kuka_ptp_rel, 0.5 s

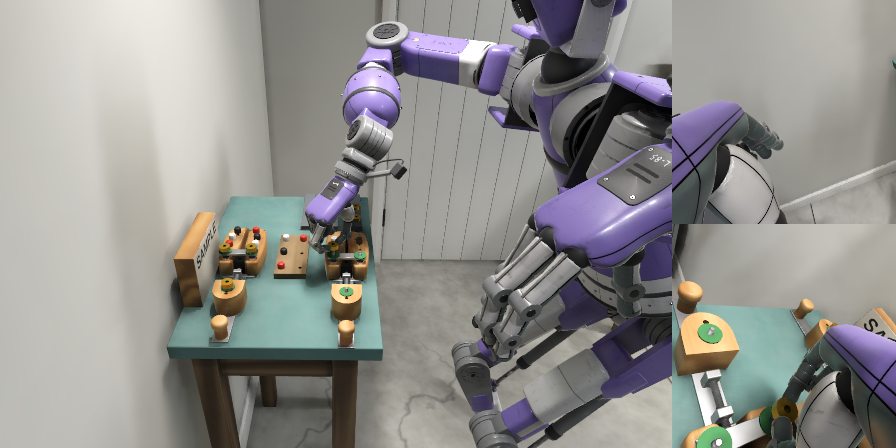R joints 127 40 -116 124 -134 46 -116, 453 -28 65, 0 0 -100, 75 66 0, 6, tips 18 32 106, 18 61 108, 7 44 63, -10 42 56. L joints 130 120 -54 128 102 -92 21, 269 441 332, 0 0 -100, -98 -18 0, 96, tips 15 12 123, 21 -106 124, 4 -106 125, -13 -107 122. Torso joints 369. Base. Camera 438 709 573, 1 -85 -52, -100 -1 0

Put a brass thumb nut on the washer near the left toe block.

R: PTP_REL {A1 -1.09, A2 0.03, A3 -0.16, A4 -0.31, A5 -1.33, A6 -0.17, A7 0.31}
R: GRIP(0.0)
